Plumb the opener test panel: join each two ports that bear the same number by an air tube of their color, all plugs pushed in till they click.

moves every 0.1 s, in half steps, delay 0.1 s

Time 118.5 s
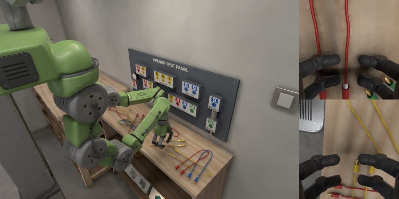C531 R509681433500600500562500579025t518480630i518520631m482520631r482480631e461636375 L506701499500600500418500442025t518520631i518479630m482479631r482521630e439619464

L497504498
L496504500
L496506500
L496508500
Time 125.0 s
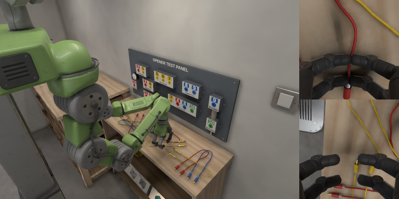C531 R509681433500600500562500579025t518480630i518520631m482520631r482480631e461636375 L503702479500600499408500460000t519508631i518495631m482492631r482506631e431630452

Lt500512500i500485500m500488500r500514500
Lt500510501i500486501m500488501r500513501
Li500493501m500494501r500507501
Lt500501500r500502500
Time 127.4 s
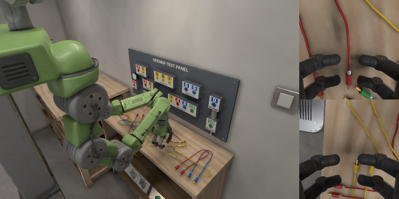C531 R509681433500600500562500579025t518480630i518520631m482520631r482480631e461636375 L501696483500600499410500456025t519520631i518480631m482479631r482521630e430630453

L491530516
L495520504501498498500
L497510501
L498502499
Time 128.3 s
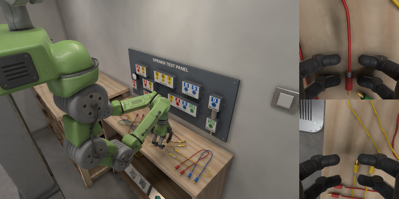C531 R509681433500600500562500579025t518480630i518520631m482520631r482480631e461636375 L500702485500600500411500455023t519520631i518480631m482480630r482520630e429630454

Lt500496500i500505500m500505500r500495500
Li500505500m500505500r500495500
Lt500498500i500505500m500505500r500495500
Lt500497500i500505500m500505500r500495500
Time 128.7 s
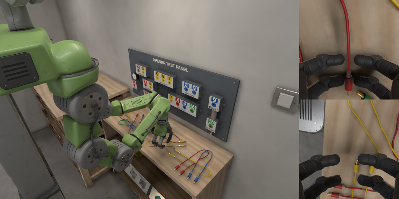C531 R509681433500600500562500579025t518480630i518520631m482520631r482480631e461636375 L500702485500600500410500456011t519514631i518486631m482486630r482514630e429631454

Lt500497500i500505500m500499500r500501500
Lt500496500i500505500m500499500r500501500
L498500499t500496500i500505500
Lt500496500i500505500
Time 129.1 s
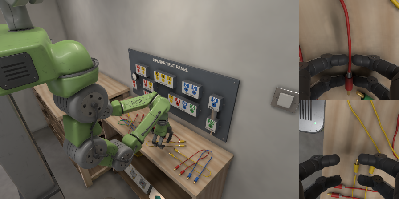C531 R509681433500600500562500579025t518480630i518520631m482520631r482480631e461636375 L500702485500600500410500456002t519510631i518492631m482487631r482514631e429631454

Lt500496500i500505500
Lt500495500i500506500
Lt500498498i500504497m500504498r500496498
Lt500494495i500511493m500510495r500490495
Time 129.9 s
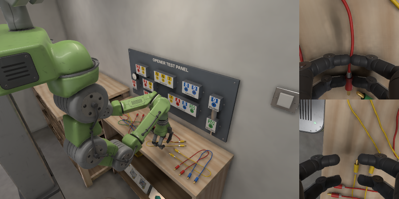C531 R509681433500600500562500579025t518480630i518520631m482520631r482480631e461636375 L500702485500600499410500456000t519508630i518495631m482489629r482511629e429631454

L498486499t500490494
L500470500500502500500
L503444495500506500500
L508418491500512500500
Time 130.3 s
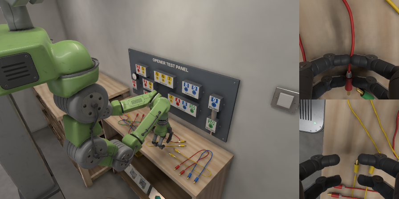C531 R509681433500600500562500579025t518480630i518520631m482520631r482480631e461636375 L500699485500600499410500456000t519508630i518495631m482489629r482511629e429631454

L516392484502518501500
L524372479501522503500
L528366477499522502500
L530364476500522500500
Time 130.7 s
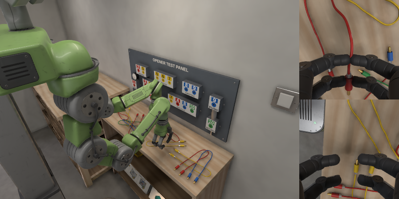C531 R509681433500600500562500579025t518480630i518520631m482520631r482480631e461636375 L503677482500600500405500467000t519508630i518495631m482489629r482511629e433628454

L529362478504522489500
L528364477510522476500
L526366476515522467500
L526364476517522464500
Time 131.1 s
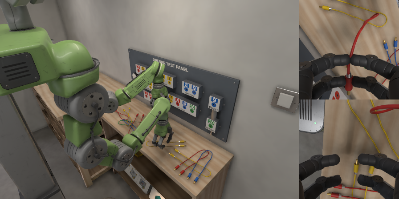C531 R509681433500600500562500579025t518480630i518520631m482520631r482480631e461636375 L511648478510599504402510483000t519508630i518495631m482489629r482511629e439621453

L526364476516522465500
L527368479516522470500
L526368480517522471500
L524370484517520471500
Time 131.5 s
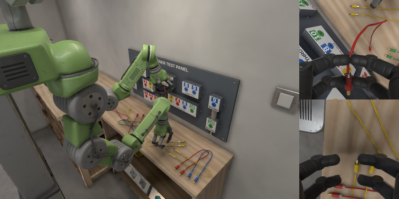C531 R509681433500600500562500579025t518480630i518520631m482520631r482480631e461636375 L517619473536592512407536503000t519508630i518495631m482489629r482511629e441614450

L514382492517518471500
L503398502520518474500
L497426512518514481500
L493450519514510488500
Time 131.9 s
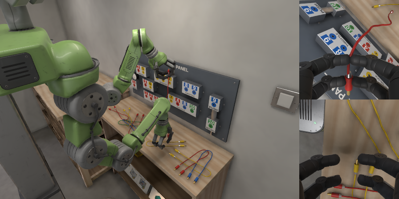C531 R509681433500600500562500579025t518480630i518520631m482520631r482480631e461636375 L522594471557581517418553522000t519508630i518495631m482489629r482511629e445607450

L494474522510506494500
L496490523505502499500
L496500523
L494500522502498501500
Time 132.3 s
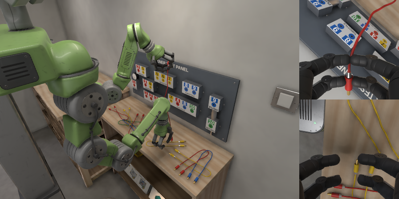C531 R509681433500600500562500579025t518480630i518520631m482520631r482480631e461636375 L522587476562576520422555530000t519508630i518495631m482489629r482511629e446606452

L493502519503498502500
L492510521502498504500
L494536522498498511500
L491562523496498519500
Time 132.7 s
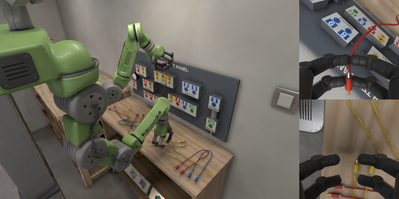C531 R509681433500600500562500579025t518480630i518520631m482520631r482480631e461636375 L521588481560577522421553530000t519508630i518495631m482489629r482511629e446606454

L478590529492496525500
R499498502 L460608537489492531500
R498498511 L430618552487486530500
R499494525 L405620567488482528500
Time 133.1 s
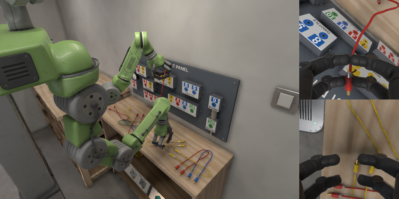C531 R509681433500600500562500579025t518480630i518520631m482520631r482480631e461636375 L516607487545587519412540525000t519508630i518495631m482489629r482511629e441610457

R499492548 L391620575485478529500
R503488569 L387618577482478531500
R506488585 L389618578481478533500
R506486592 L392618578479478532500
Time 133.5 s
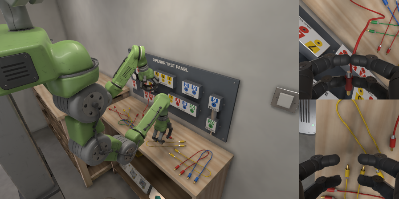C531 R510680443500600499562501579025t518480630i518520631m482520631r482480631e465634383 L494634503522597514403521507000t519508630i518495631m482489629r482511629e427619461

R505486594 L392614578479476527500
R506486592 L393606576484476519500
R505486586 L403584566492480509500
R504486576 L420556553500484504500
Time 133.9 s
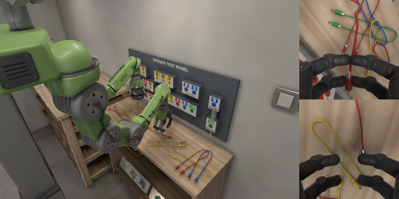C531 R511677464500600499562501579025t518480630i518520631m482520631r482480631e472628399 L470659520502600500401502488000t519508630i518495631m482489629r482511629e418624468

R502488555 L449526531502490501500
R501492531 L478506513
R501496510 L495498501
hold
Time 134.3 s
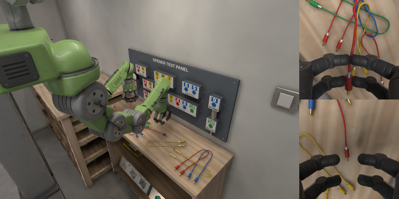C531 R512675477500600499561501579025t518480630i518520631m482520631r482480631e475621410 L458667528501600499402500480000t519508630i518495631m482489629r482511629e412628471

L500496496502500501500
Le498464496
hold
hold
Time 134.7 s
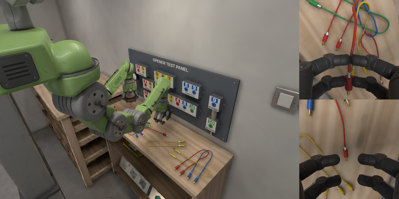C531 R512675477500600500562500579025t518480630i518520631m482520631r482480631e476621410 L458667528500600500402500480000t519508630i518495631m482489629r482511629e412629470

R499508497
R498520496500498500500
R493538496500494500500
R491554495500494500500
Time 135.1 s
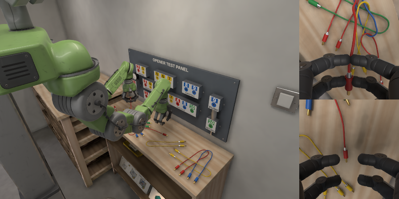C531 R512677477500600500561500579025t518480630i518520631m482520631r482480631e475622409 L458667528500600500402500480000t519508630i518495631m482489629r482511629e412629470

R490566494500494500500
R490570494503494499500
R490568494
R491560495500498500500 L499498497
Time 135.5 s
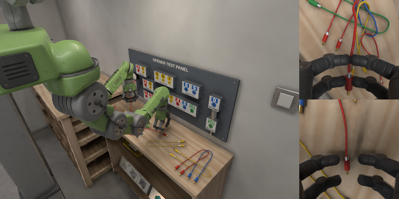C531 R510691477500600499557500582025t518480630i518520631m482520631r482480631e474625408 L458667528500600500402500480000t519508630i518495631m482489629r482511629e412629470

R496542495
R498524496
R499510497
hold
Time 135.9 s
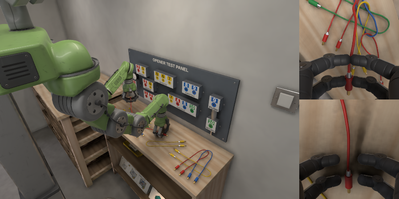C531 R509702476500600499557501582025t518480630i518520631m482520631r482480631e474625409 L458667528500600500402500480000t519508630i518495631m482489629r482511629e412629470

hold
R499500497
hold
Rt500506500i500495500m500495500r500505500
R499500495
Rr500505500
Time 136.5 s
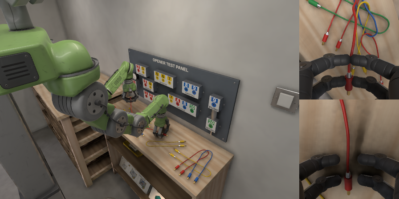C531 R509702476500600499557500582023t518481630i518520630m482520630r482480631e474625409 L458667528500600500402500480000t519508630i518495631m482489629r482511629e412629470

Rt500503500i500495500m500495500r500505500
Rm500495500r500505500
Rt500502500i500496500r500505500
Rt500503500i500496500m500500501r500501500
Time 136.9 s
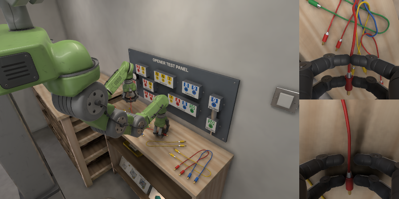C531 R509702476500600499557500582011t518486630i518514630m482514630r482486631e474626409 L458667528500600500402500480000t519508630i518495631m482489629r482511629e412629470

Rt500503500i500496500m500501500
Rt500504500i500496500r500499500
Rt500504500i500496500
Rt500504500i500496500
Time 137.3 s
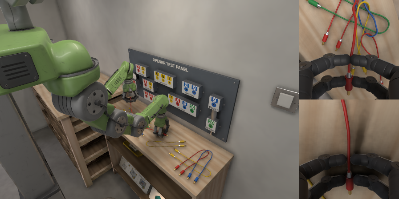C531 R509702476500600499557501582004t518490630i518509630m482514630r482487631e474626409 L458667528500600500402500480000t519508630i518495631m482489629r482511629e412629470

Rt500504500i500495500
Rt500504500
R498500496t500504500i500495500
Rt500503497i500494496m500494497r500506497
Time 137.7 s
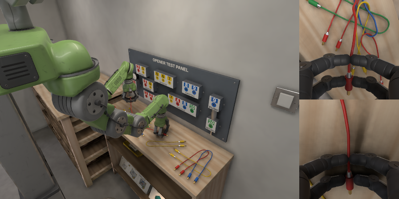C531 R509702476500600500557500582000t518492631i518508631m482514631r482486631e474626409 L458667528500600500402500480000t519508630i518495631m482489629r482511629e412629470

Rt500507494i500488492m500488494r500512493
Rt500510492i500483488m500484491r500517491
hold
Ri500484490
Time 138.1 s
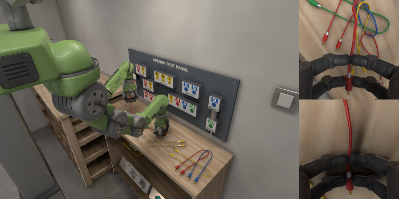C531 R509702476500600499557501582000t518493630i518507630m482511629r482488629e474626408 L458667528500600500402500480000t519508630i518495631m482489629r482511629e412629470

Rr500514492
R499492497 L503498490500502500500
R499478497 L509498480502508501500
R502454497501494498500 L523500460504522500500
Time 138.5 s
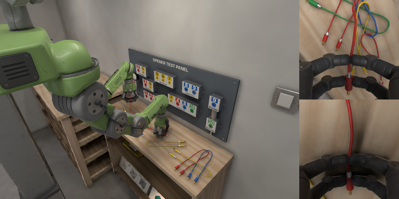C531 R509701476500600499557501582000t518493630i518506630m482511629r482489630e474626408 L458667528500600500402500481000t519508630i518495631m482489629r482511629e412629470

R503428490501480498500 L539502437507542500500
R504406481499456497500 L554504420510556499500
R506392474497428494500 L564506415510564499500
R512386468496408491500 L574510418511568497500
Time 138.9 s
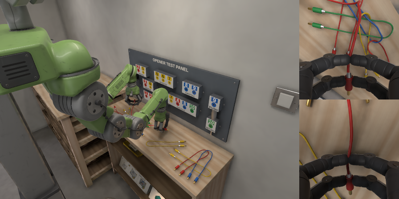C531 R509687474502600500542499591000t518493630i518506630m482511629r482489630e472627405 L466668516501600505400500509000t519508630i518495631m482489629r482511629e413631463

R520388466498400492500 L583516430509568496500
R532400473498400492500 L588520457509564493500
R547414488501406491500 L587524486509560493500
R547440502501426494500 L572522508506548494500
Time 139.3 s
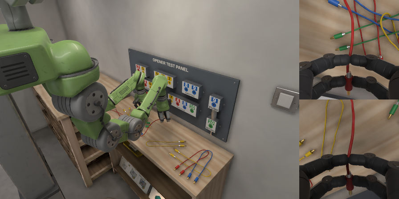C531 R514664468508600503472499596000t518493630i518506630m482511629r482489630e472623401 L484672502507599511417499556000t519508630i518495631m482489629r482511629e418633456

R538472511500454496500 L547514519503530495500
R523492511499478497500 L523506516500514496500
L504500509
R498496499 L496496502502500497500
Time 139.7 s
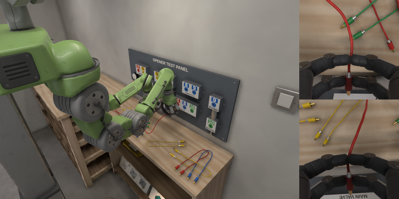C531 R523656470509599508438500579000t518493630i518506630m482511629r482489630e476618403 L496676504512599511434500575000t519508630i518495631m482489629r482511629e424630458

hold
hold
hold
L500500500
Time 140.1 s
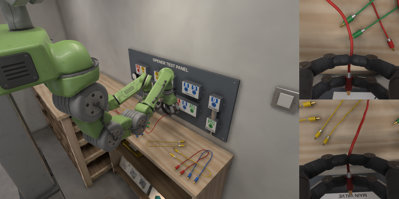C531 R522656469510599508438500578000t518493630i518506630m482511629r482489630e476618403 L496675505513598511434500575000t519508630i518495631m482489629r482511629e423631458

L500502500
hold
hold
hold
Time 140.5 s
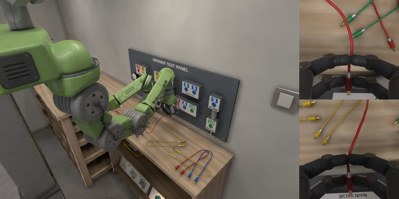C531 R523656470510599507438500578000t518493630i518506630m482511629r482489630e477618403 L496676505513599511434500575000t519508630i518495631m482489629r482511629e423631458

L510494503500502500500
L522490510
L525492517500502500500
L522496518
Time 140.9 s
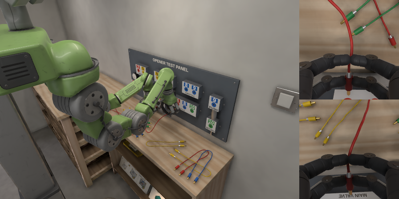C531 R522656470510599508438500578000t518493630i518506630m482511629r482489630e476618403 L498675506513599511435500576000t519508630i518495631m482489629r482511629e425629460

L519496516
L513498513
L510498511
L509496508
